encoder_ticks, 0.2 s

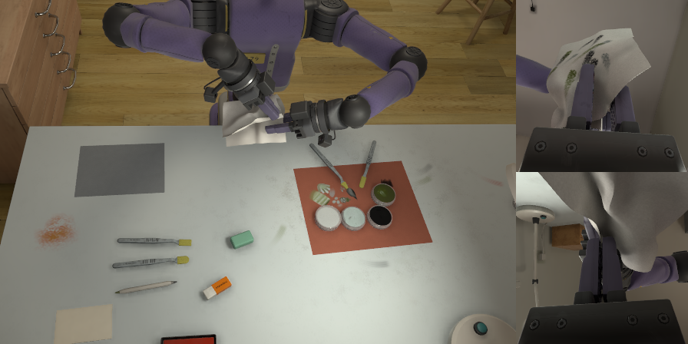R joints 132 44 -97 108 -56 57 163, 374 -9 249, 18 63 -75, -98 20 -7, 1. L joints 106 45 -90 99 -30 53 116, 373 -7 207, -16 -89 -42, 99 -17 0, 14. Torso joints 245. Camera 983 -156 958, -54 12 -83, 8 99 9
3546,2544,940,3276,1413,2693,3905,1,3255,2564,1019,3172,1710,2654,3367,14,245

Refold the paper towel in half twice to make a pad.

3546,2544,940,3276,1413,2693,3906,0,3254,2564,1019,3172,1709,2654,3365,14,245
